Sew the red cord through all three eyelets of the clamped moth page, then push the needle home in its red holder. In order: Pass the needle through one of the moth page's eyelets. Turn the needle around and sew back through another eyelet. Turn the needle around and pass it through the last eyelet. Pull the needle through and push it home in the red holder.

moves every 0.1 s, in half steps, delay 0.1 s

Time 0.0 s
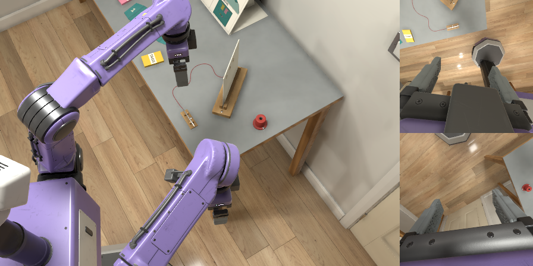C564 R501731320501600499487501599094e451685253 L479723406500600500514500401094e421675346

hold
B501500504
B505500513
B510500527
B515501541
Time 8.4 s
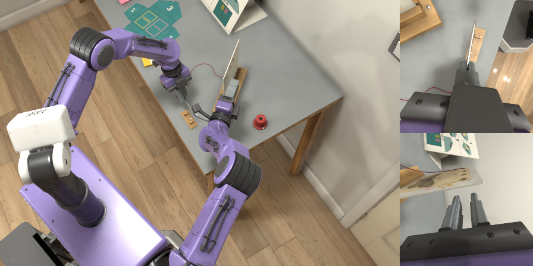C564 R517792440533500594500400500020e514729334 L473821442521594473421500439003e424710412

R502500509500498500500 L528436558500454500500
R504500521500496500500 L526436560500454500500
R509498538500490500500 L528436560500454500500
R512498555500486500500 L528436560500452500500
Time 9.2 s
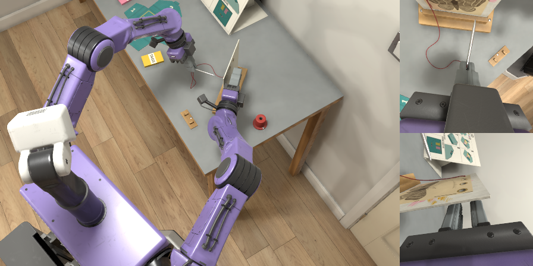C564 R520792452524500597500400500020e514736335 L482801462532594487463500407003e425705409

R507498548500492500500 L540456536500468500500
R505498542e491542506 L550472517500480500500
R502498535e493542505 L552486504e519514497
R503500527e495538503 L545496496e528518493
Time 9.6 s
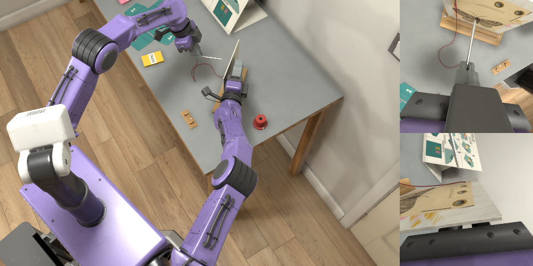C564 R521791460520500598500400500020e512743337 L488794467534594493480499402003e428706408

R503500517 L531498496
hold
hold
hold
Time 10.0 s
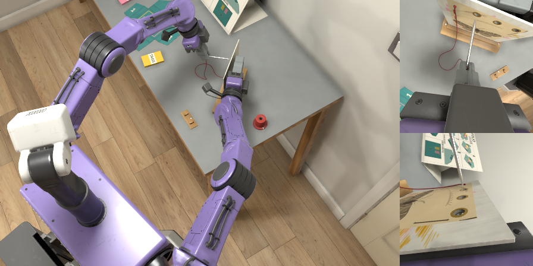C564 R521791463520500598500400500020e511747337 L494793467534594493481499402003e431709407

hold
R500500500
hold
hold
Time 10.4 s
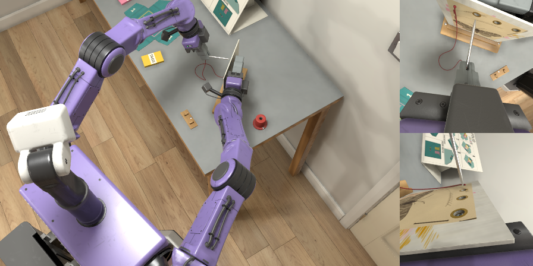C564 R521791463520500598500400500020e511748337 L493793467534594493481499402003e431709407

R500500500
hold
hold
hold
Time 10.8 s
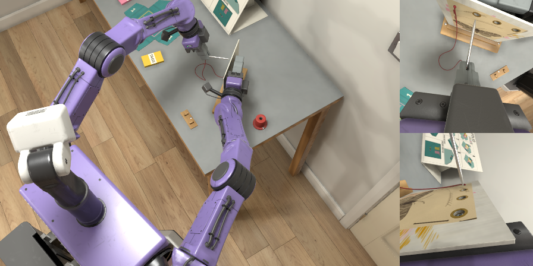C564 R521791463520500598500400500020e511748337 L493793467534594493481499402003e431709407

hold
hold
hold
hold
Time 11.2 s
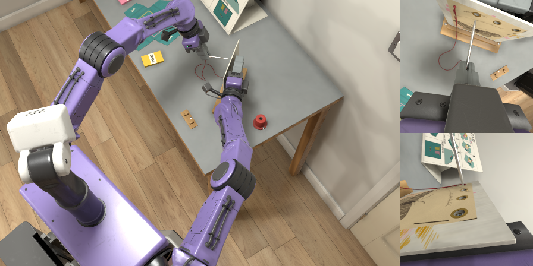C564 R521791463520500598500400500020e511748337 L493793467534594493481499402003e431709407

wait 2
R498500502500500500496 L506500499
R495500503 L515498497502500502500
L523498496
L530500493
L542500492
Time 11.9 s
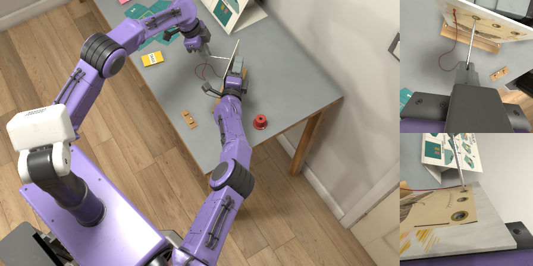C564 R521791463520500598500400500016e511748337 L495793466533594493481500402003e432709407

L553500487
L563498487
L565500488
L555500488
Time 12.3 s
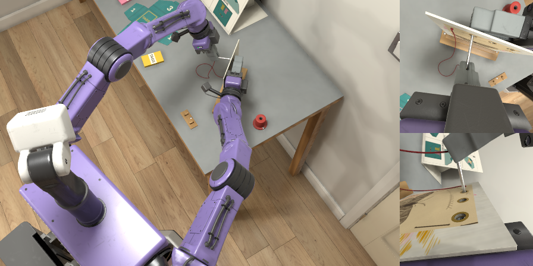C564 R521791463520500598500400500016e511748337 L504793465533594493481500402003e437715406

L540500491
L523500494
L511500498
hold
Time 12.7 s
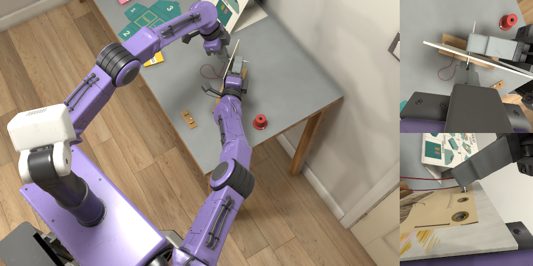C564 R521792463520500598500400500016e511748337 L510793463532594493481500402003e439719406

hold
hold
R498500500500498500484
hold
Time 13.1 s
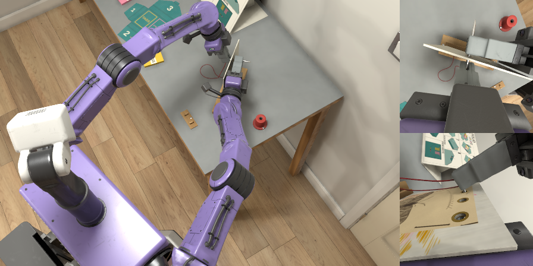C564 R521792463520500598500400500015e511748337 L511793463533594493481500402003e440719406

hold
R500500498500500500500
L500498500500500500512
hold
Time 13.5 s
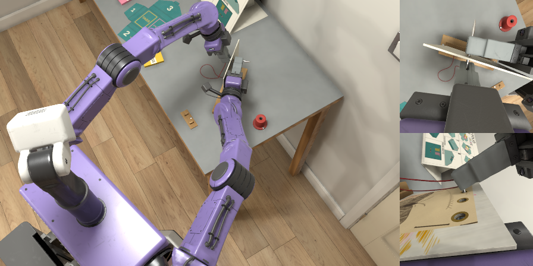C564 R521791463519500598500400500004e511748337 L511793463533594493481500402003e439719406

hold
R500498500
R506498499
R517498497
R534498492 L496494499
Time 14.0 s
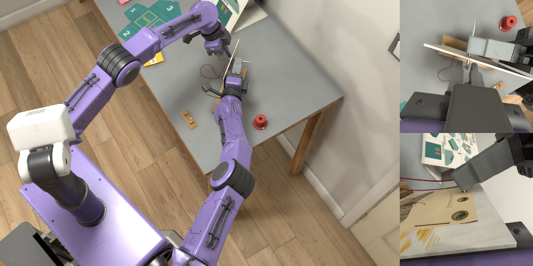C564 R521791463519500598500400500004e511748337 L511793463533594493481500402015e439719406

R554500485 L489484502
R550500471500506500500 L482476499500502500500
R528498448500516500500 L475472491500508500500
R502498435500524500500 L474480477500514500500
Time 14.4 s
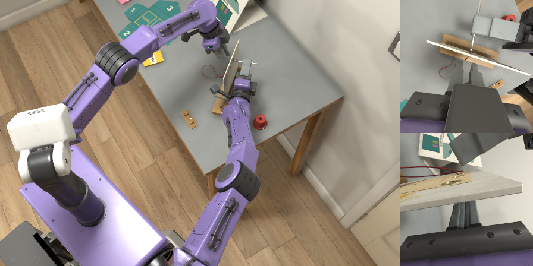C564 R528792460520500598500400500004e514748335 L509791464533594493481500402015e439717406

R489498439500524500500 L476492463500522498500
R490500455505518517500 L486506457500522498500
R494500477517510552500 L499518463500518500500
R499500492531504587500 L509524475
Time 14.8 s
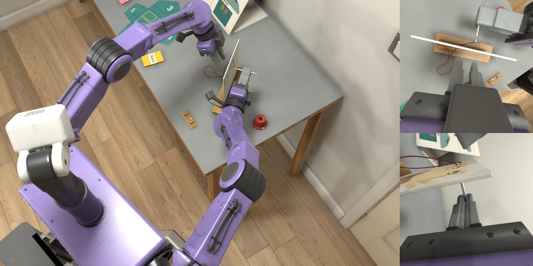C564 R527791451532500595504400499004e517740333 L506790458533594490470500405015e436711404

R500502498540502615500 L515526486
R500500500545500630500 L514520492
R500498500548500637500 L509512496
R500496500550500637500
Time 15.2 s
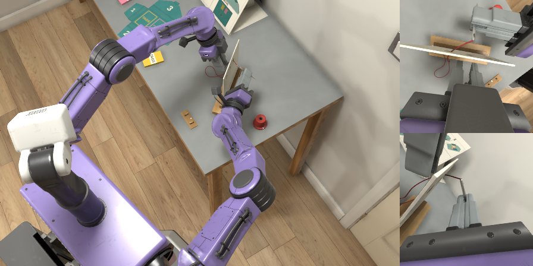C564 R527792451533501594562424479004e523745330 L508793456532594489467500405015e437712404

R500498498550500637500
R500500498550500637500
R500500498550500639500
R502500500550500639500
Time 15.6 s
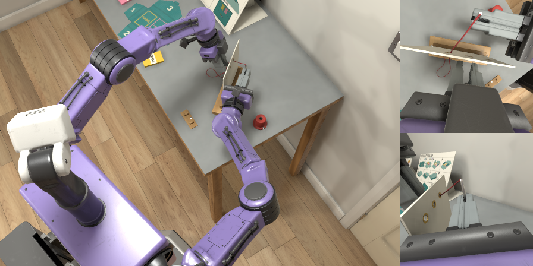C564 R527791451533500595595497468004e528755325 L508794455532594489467500405015e438712404

R502498500550500639500
R500500500550500637500
R498498500550500639500e489584472
R498500500547500633500e473608469
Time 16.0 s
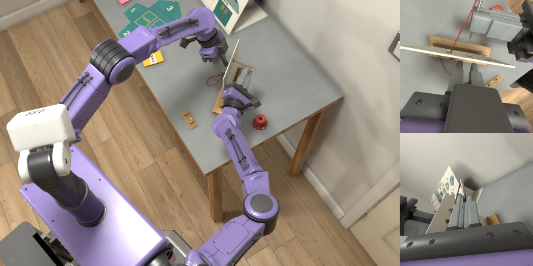C564 R527791451532500595559578480004e528768320 L508794455532594489467500405015e438712404

R500498498544500624500e453622467
R505500497535502596500e448604472
R507500497522502559500
hold
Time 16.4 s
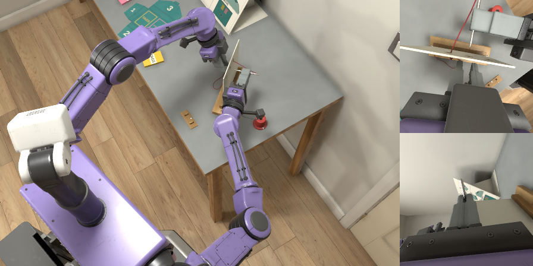C564 R527791451532500595507600498004e523782316 L508794455532594489467500405015e438712403

hold
R498500500
hold
hold
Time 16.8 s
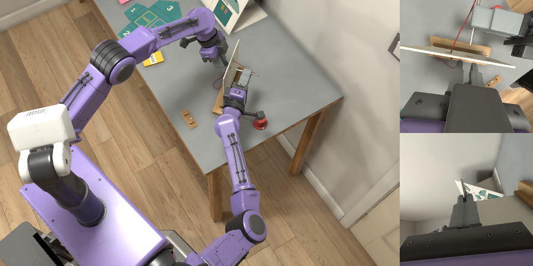C564 R527791451533500594500600500004e521785315 L508794455532594489467500405015e438712404

hold
hold
hold
hold
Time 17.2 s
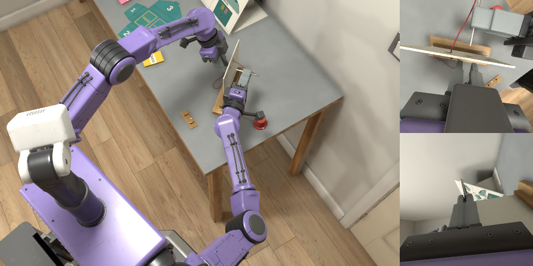C564 R527791451533500594500600500004e521785315 L508794455532594489467500405015e438712404

hold
hold
hold
hold
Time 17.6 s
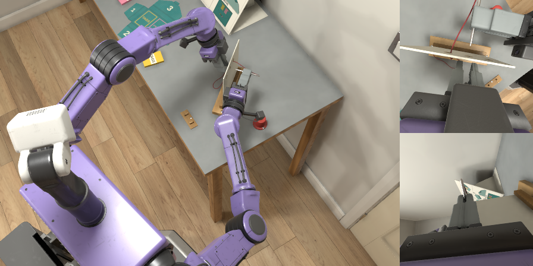C564 R527791451533500594500600500004e521785315 L508794455532594489467500405015e438712404

hold
R493500503e492508501 L502498500
R485498503e485512503 L502498498
R477500506e477516506
R474498507e474516507 L502500498
R468500510e468518508
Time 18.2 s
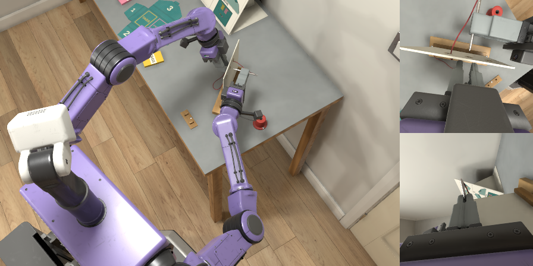C564 R525791451533500594500600500004e519787316 L508794455532594489467500405015e438712403

R465500512e463520512
R468500510e468516510
R472500509
R481498505
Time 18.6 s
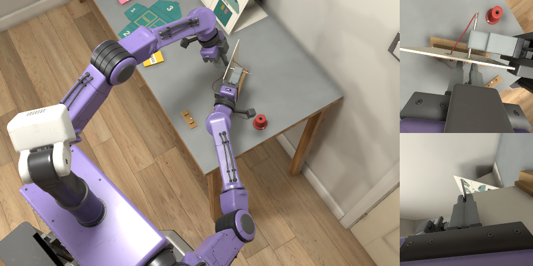C564 R520791453533500594500600500004e514790317 L509794455532594489467500405015e438713403

R489500502
hold
hold
L500500500500500500484
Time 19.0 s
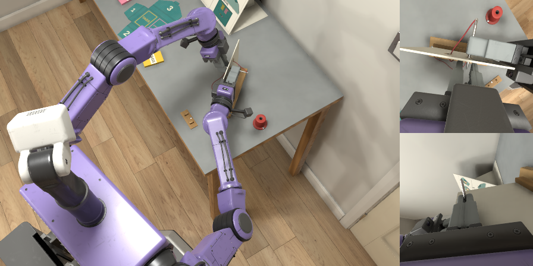C564 R518791454533500594500600500004e512790318 L509794455532594489467500405015e438712403

hold
hold
hold
R500500500500500500512
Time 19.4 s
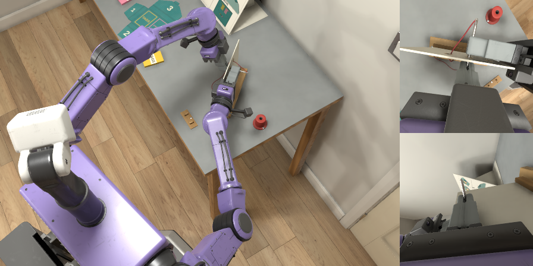C564 R518791454533500594500600500004e512790318 L509794455532594489467500405003e438713403

hold
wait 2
R498498498 L498498500
R496500487 L487498502
R491500472500500500503 L474498507
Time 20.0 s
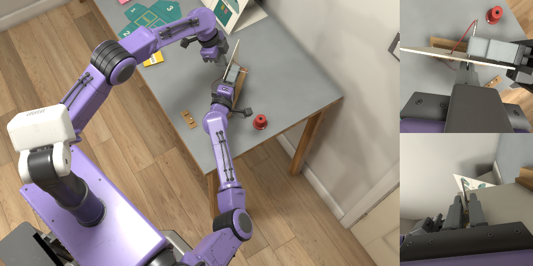C564 R518791454533500594500600500016e512790318 L509794455532594489467500405003e438713403

R482500446 L455500514e481478503
R472498420 L437500521e474476507
R464498400 L426500525e468472508
R458498397 L423498520e464470510
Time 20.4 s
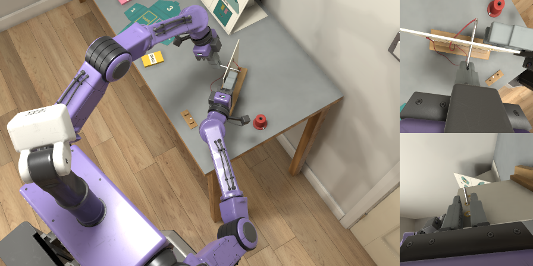C564 R515791445533500594500600500019e515793312 L501794458532594489467500405003e435710404

R440500426 L427498499e464458497
R421500465 L434500470e467448482
R408500503 L445500437e470436464
R404500523 L452500418e472434452
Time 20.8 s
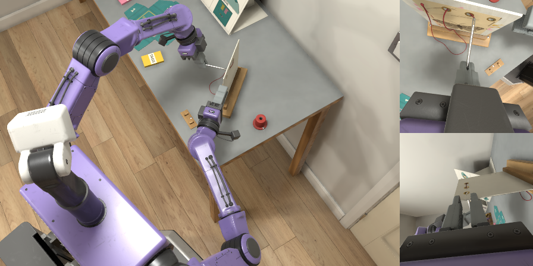C564 R503791434533500594500600500019e515799304 L489794456532594489468500405003e428701402

R420500528 L459498413e477440451
R441500522 L466500420e479452458
R467500512 L477500439e484466467
L486500457e488478477
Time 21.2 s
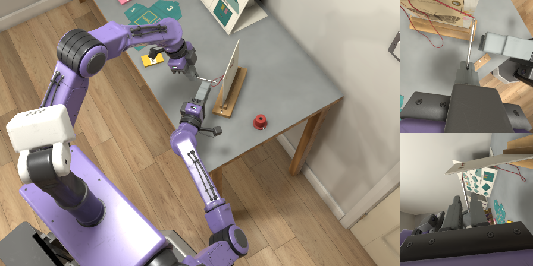C564 R492791438533500594500600500019e509800309 L483794444532594490468501405003e425693396

L492500476e494488487
Le497494493
L499500496
hold
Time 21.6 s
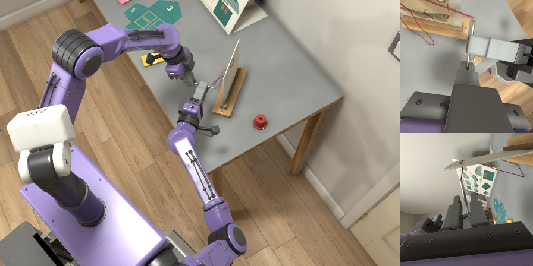C564 R491791438533500594500600500019e508800310 L482794440532594489467500405003e424690393

hold
hold
hold
hold
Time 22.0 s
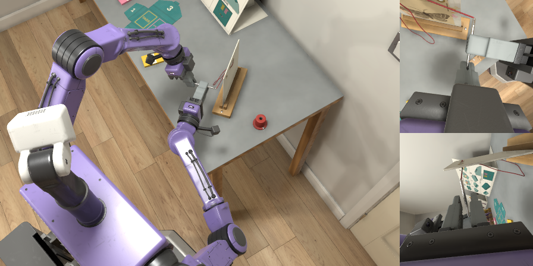C564 R491791438533500594500600500019e508800310 L482794440532594489467500405003e424690393

hold
R500500500500500500481
hold
hold
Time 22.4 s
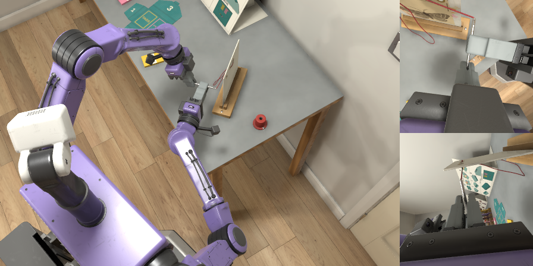C564 R491791438533500594500600500004e508800310 L482794440532594489467500405003e424690393

hold
L500498500500500500513
hold
hold
